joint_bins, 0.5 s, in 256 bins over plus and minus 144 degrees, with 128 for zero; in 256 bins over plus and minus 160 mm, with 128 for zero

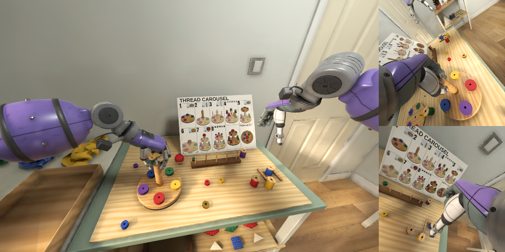R joints 130 74 -77 110 -108 81 -135, 535 -345 231, 0 0 -100, 99 -17 0, 96, tips 15 -12 123, 21 106 124, 4 106 125, -13 107 122. L joints 128 40 -95 95 112 -55 -32, 532 50 132, 1 0 -100, -17 99 0, 19, tips 15 -29 124, 24 -61 125, 6 -63 125, -10 -43 56. Torso joints 332. Base. Head -8 29. Camera 202 -13 459, 87 -13 -48, -15 -99 0

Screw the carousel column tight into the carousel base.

128 128 128 128 128 128 128 255 128 128 128 128 128 128 128 128 128 128 128 128 125 109 132 97 138 91 72 10 128 128 128 128 128 128 128 128 128 128 128 128 128 128 128 128 128 128
